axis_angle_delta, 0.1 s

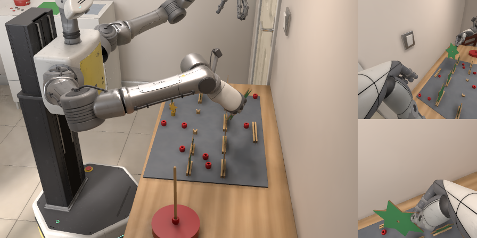R 720 -243 236, 10 70 -71, 85 -43 -31, 0, tips 17 44 134, 18 56 135, 7 48 68, -11 47 60. L 639 331 350, -22 -37 -90, -86 52 0, 104, tips 9 10 133, 25 -112 135, 6 -113 135, -11 -113 131. Base. Camera 749 -1334 893, -16 82 -55, 98 19 -1

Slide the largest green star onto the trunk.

right position: -2.9 -5.4 1.8; rotation: 0.70 0.39 -0.60 12.5; gripper: 0.0; thumb: 0.3 2.6 -1.2; index: 0.5 -2.6 -1.3; middle: 0.0 0.0 0.1; ring: 0.0 0.0 0.0
left position: 0.0 0.0 0.0; rotation: 1.00 0.06 0.01 0.1; index: 0.0 0.0 0.0; middle: 0.0 0.0 0.0
base: 0.0 0.0 0.0
